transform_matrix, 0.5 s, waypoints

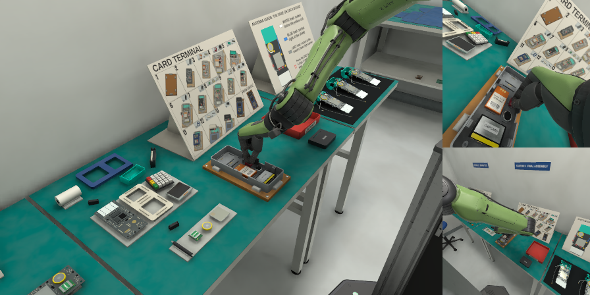R 227 -482 857, 1 -1 -100, 19 -98 1, 0, tips 12 41 125, 17 50 125, 7 44 67, -10 42 59. Base. Camera 797 67 1443, -53 -63 -57, -76 65 0
matrix: 0.981 0.194 0.014 0.227 0.194 -0.981 -0.010 -0.482 0.012 0.012 -1.000 0.857; gripper: 0.000; thumb: 0.012 0.041 0.125; index: 0.017 0.050 0.125; middle: 0.007 0.044 0.067; ring: -0.010 0.042 0.059
base: 0.000 0.000 0.000

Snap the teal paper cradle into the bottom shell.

matrix: 0.981 0.195 0.011 0.226 0.195 -0.981 -0.004 -0.482 0.010 0.006 -1.000 0.887; thumb: 0.015 0.045 0.124; index: 0.017 0.048 0.125; middle: 0.007 0.044 0.068; ring: -0.010 0.042 0.060
